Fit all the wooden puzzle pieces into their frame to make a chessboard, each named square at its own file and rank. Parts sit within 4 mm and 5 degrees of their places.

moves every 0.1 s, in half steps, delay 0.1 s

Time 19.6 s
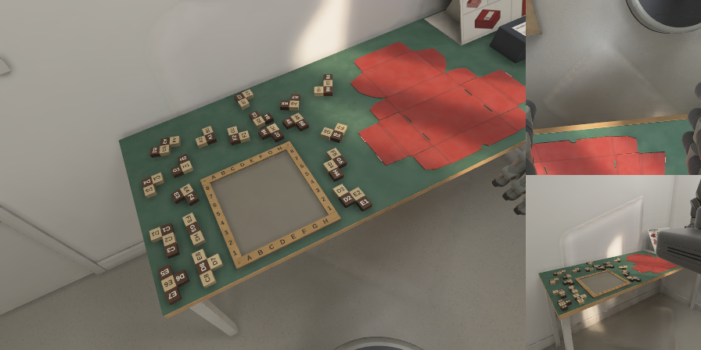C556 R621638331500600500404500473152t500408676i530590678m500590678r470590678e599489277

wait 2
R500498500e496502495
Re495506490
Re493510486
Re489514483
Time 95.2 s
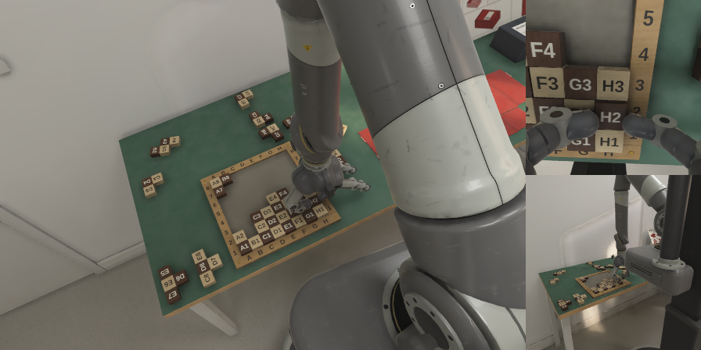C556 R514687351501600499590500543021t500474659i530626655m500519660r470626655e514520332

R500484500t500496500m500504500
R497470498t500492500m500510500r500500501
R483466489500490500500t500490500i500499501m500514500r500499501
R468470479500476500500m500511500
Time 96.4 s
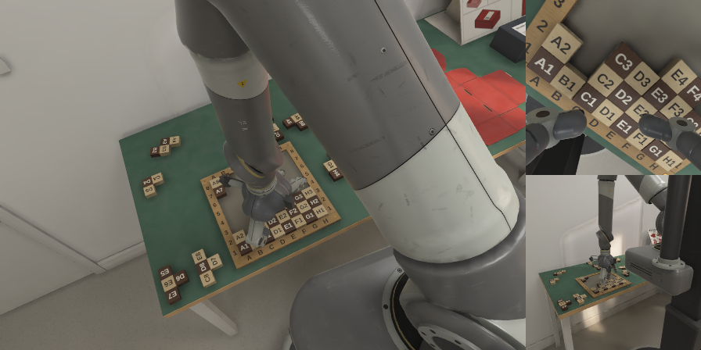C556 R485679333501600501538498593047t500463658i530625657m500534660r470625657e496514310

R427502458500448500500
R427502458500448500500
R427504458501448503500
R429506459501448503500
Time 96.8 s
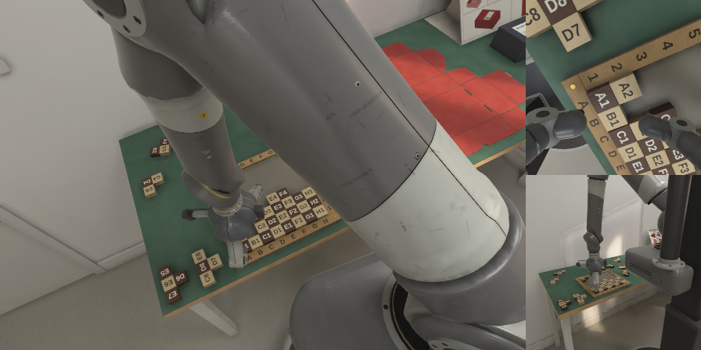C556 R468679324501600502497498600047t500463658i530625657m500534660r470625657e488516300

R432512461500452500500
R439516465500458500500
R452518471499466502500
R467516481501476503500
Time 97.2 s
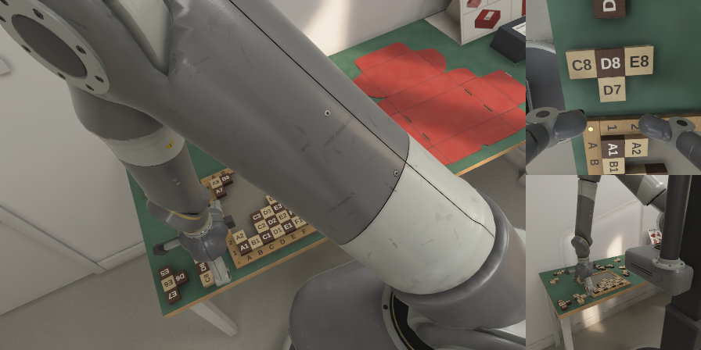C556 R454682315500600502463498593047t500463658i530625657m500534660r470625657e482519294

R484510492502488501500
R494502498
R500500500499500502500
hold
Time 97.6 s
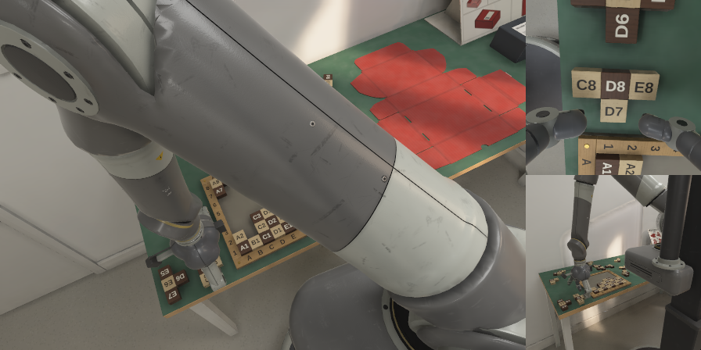C556 R450684313499600503455497589047t500463658i530625657m500534660r470625657e479522293

hold
R499512502t500504500m500495500
R498524503498502499500
R498524503m500495500
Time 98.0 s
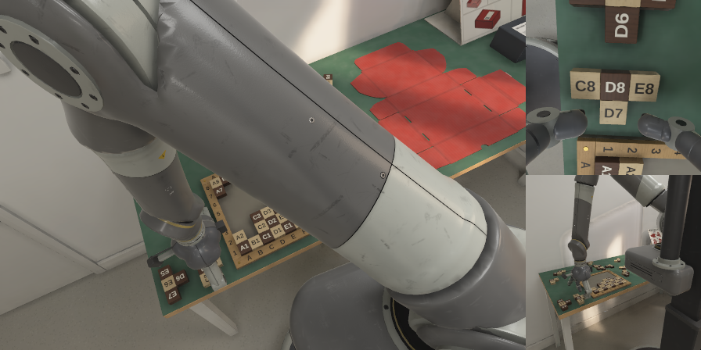C556 R450686314499600502455497589044t500465658i530625657m500532660r470625657e478523295

R499516502t500504500m500495500
R500508500t500506500m500495500
R500504500m500495500
Rt500505500m500495500
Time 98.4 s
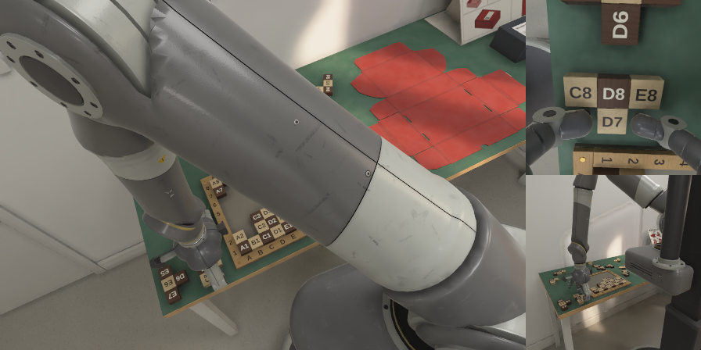C556 R450689314499600502456498590033t500470658i530625657m500526660r470625657e476526297

Rm500495500
Rt500503500m500495500
Rt500504499m500495500
Rt500504499m500495500
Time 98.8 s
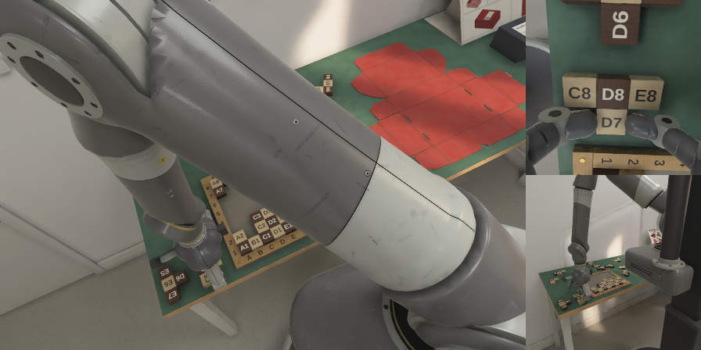C556 R450689314499600502456498590024t500473659i530625657m500520660r470625657e476526297

Rt500500499m500498499
Rt500502498i500498502m500495497r500497503
R500500500i500495504r500493506
R500490500t500504498i500494505m500494497r500493506
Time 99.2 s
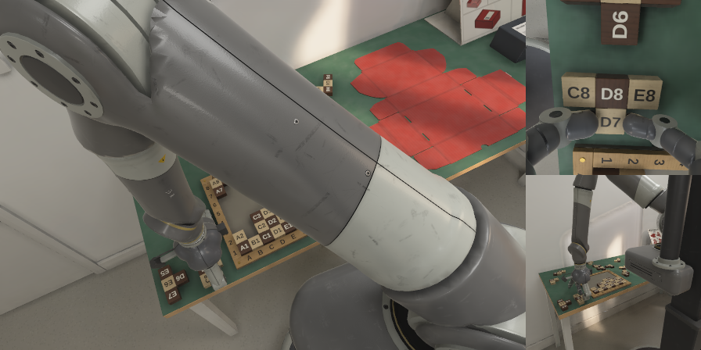C556 R450689314499600502456498590022t500474658i530624658m500519660r470624658e476526297

R500478500i500494505m500493497
R500466500t500505498i500492506m500492497r500494505
R502460504500502500500t500506498i500492506r500493505
R507462519500514500500i500492506m500491496
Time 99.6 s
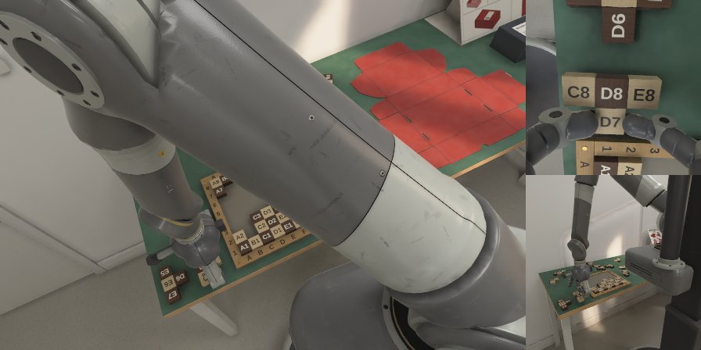C556 R450684314499600502456498590021t500474658i530615665m500519660r470616664e479523295

R515468536500528500500t500507497i500492505m500490495
R517476544500534500500t500508497m500488495r500494504
R517484544500534500500i500495503m500488494r500492505
R515494546501534498500i500493504r500492505
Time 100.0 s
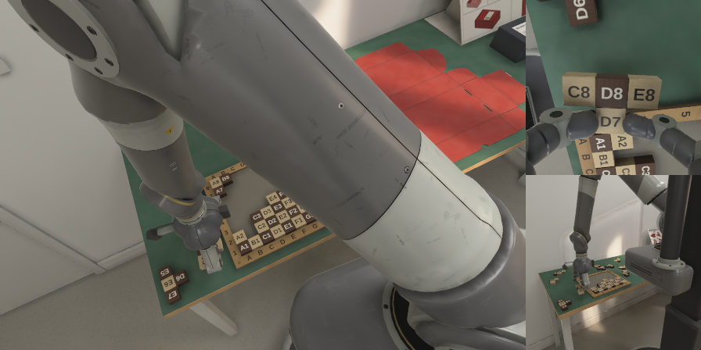C556 R453677322499600502476497597021t500474659i530606671m500519661r470609669e484518295

R515498543501534498500
R517500544500534500500t500508496i500494503r500496502
R517500544500534500500
R517500544500534500500i500496501r500497501
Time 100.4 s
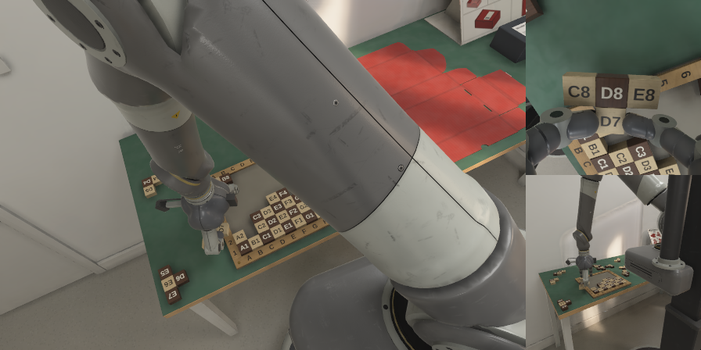C556 R457677332500600502503498600021t500474659i530600674m500519661r470602673e484518298

R515500543500534500500i500496501r500497501
R517498544502534501500i500497501r500496502
R515498546502534501500i500498501r500496502
R517500544500534500500
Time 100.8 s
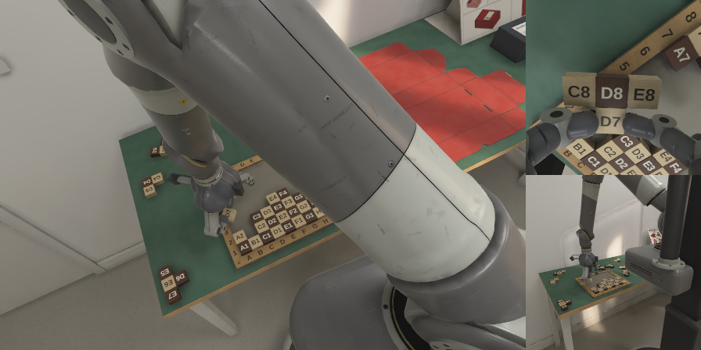C556 R460677342501600503529497596021t500474659i530595676m500519661r470598675e485520302

R515500543500532500500
R515500546500532500500
R517498544500534500500
R517498544503534499500
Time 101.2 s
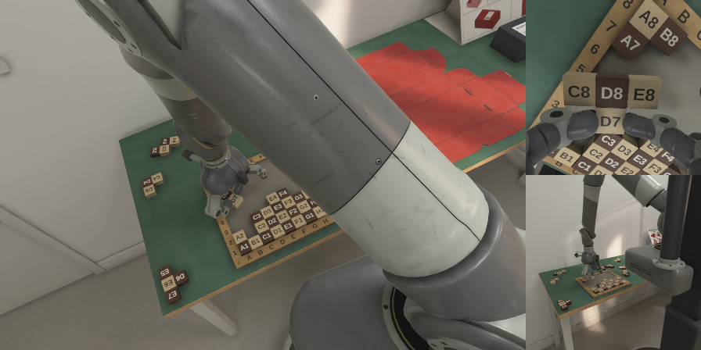C556 R463677351501600502550498587021t500474659i530594676m500519661r470596676e484522305

R516500541502534501500
R515502543500534500500
R518504545500534500500
R517510544500532500500
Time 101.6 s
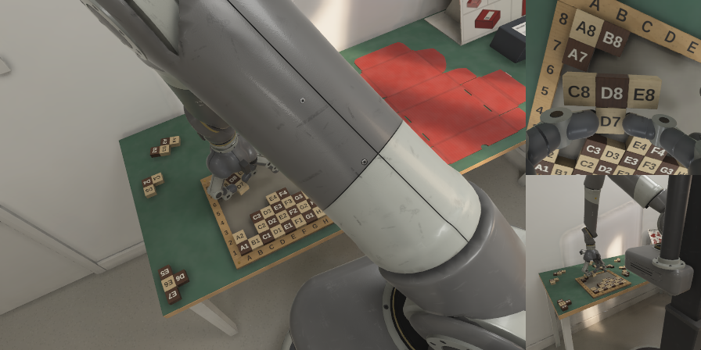C556 R467677360502600502572498570021t500474659i530594676m500519661r470595676e483525308

R517514544500532500500
R516518541502532501500
R512516536502528501500
R507508522501516498500
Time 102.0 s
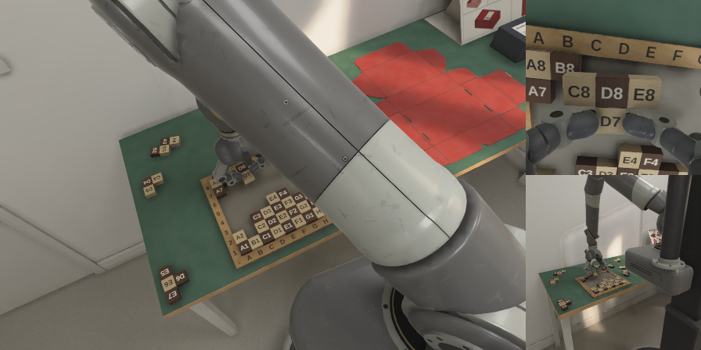C556 R470680371502600501588498547021t500474659i530594676m500519661r470595676e481530314

hold
R501500498502500501500
hold
R500500500
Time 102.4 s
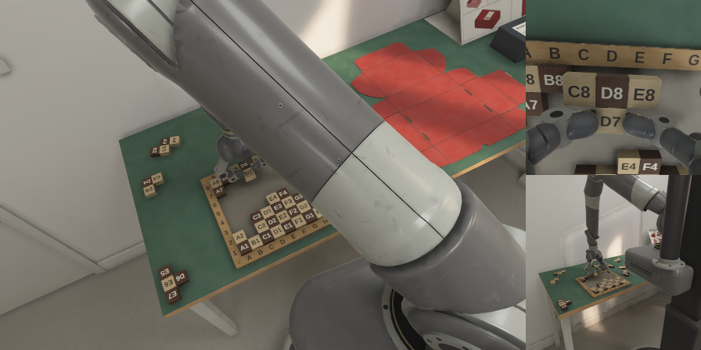C556 R471681373502600502590497543021t500474659i530594676m500519661r470595676e480532315

hold
R500504500501500503500
R503508499503500507500
R503510499
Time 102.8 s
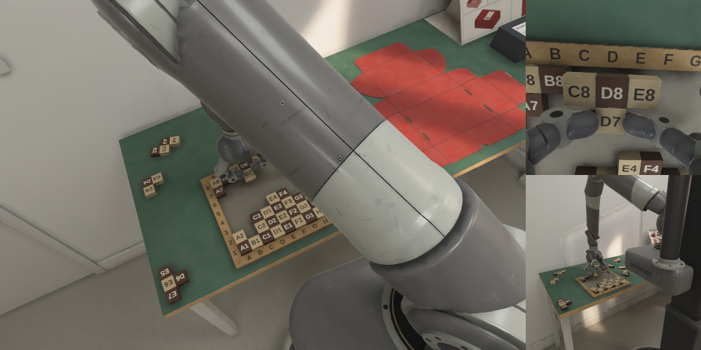C556 R471682373501600502590498543021t500474659i530594676m500519661r470595676e481532315

R500510500
R498512499
R500510500
R502510501
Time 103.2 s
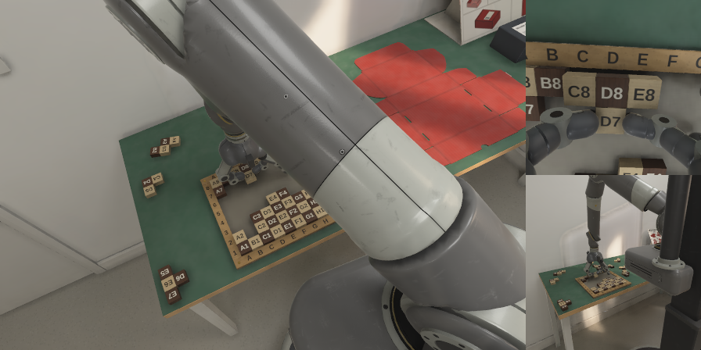C556 R471685373499600503590499543021t500474659i530594676m500519661r470595676e482533317

R500510500
R500510500
R499508502
R496504502
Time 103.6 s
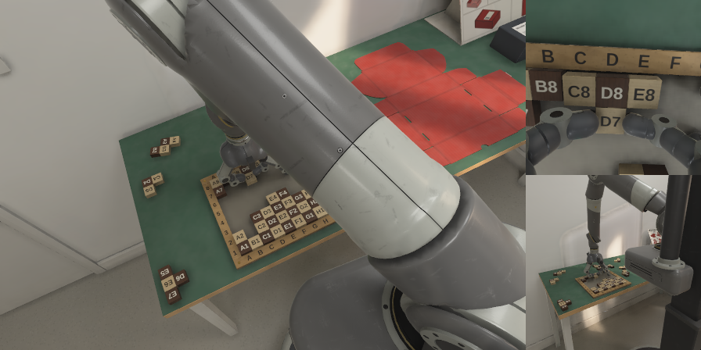C556 R471687373499600503590499543021t500474659i530594676m500519661r470595676e481534319

R496502502
hold
hold
Rt500506497m500491495
R500502500t500502499m500497499
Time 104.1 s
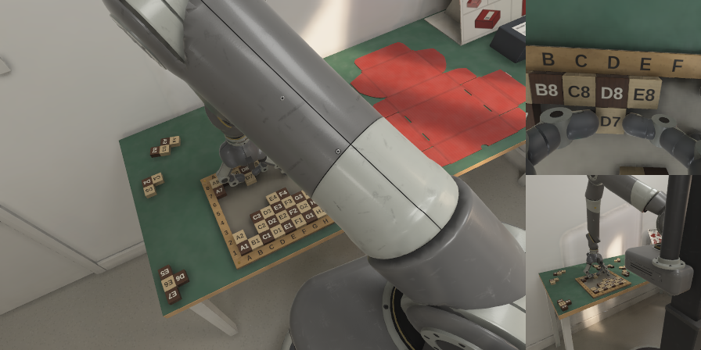C556 R470687373500600503590499543021t500474659i530594676m500519661r470596676e481535319

Rt500499500m500501500
R500498500t500497500m500503500
R500484500t500496500m500504500
R496470499t500495500i500502499m500506500r500502499
R475466498500500500500t500489501i500515492m500513500r500515492
